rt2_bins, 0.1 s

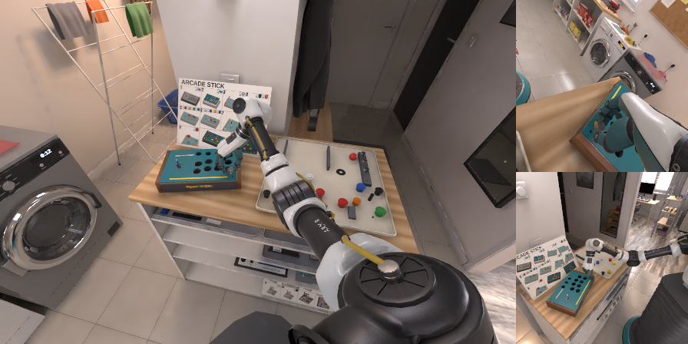R 565 -328 98, -1 0 -100, 35 94 0, 14, tips 17 33 123, 23 62 125, 6 62 124, -10 43 56, -22 42 51. Base. Head -38 42. Camera 71 -56 611, 57 -45 -69, -61 -79 1

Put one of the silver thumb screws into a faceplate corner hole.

0 127 126 125 128 128 128 255 128 128 128 128 128 128 128 128 128 128 128 128 128 128 128 128 128 128 128 128
